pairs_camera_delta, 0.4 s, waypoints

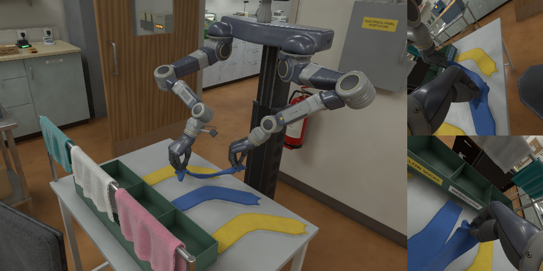R -90 131 1201, -4 89 46, -77 27 -57, 0, tips 15 36 125, 19 51 126, 3 49 125, -13 47 121, -27 49 110. L 142 115 1251, -4 88 46, 95 17 -25, 0, tips 13 -41 126, 17 -54 126, 3 -51 127, -12 -47 122, -28 -49 109. Base. Camera 794, 4 -89 -46

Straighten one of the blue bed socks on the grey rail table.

R: position x=+0 y=+22 z=+8 rotation rx=+0.0 ry=+0.0 rz=-0.1 grip=+1 thumb thumb_x=+2 thumb_y=+25 thumb_z=-10 index index_x=+0 index_y=-15 index_z=-6 middle middle_x=+1 middle_y=-6 middle_z=-2 ring ring_x=+0 ring_y=+0 ring_z=+0 little little_x=+0 little_y=+0 little_z=+0 | L: position x=+0 y=+21 z=+6 rotation rx=-0.1 ry=+0.1 rz=+0.0 thumb thumb_x=+5 thumb_y=-28 thumb_z=-11 index index_x=+3 index_y=+17 index_z=-6 middle middle_x=+1 middle_y=+10 middle_z=-5 ring ring_x=+0 ring_y=+0 ring_z=+0 little little_x=+0 little_y=+0 little_z=+0 | base forward=+0 left=+0 turn_left=+0.0
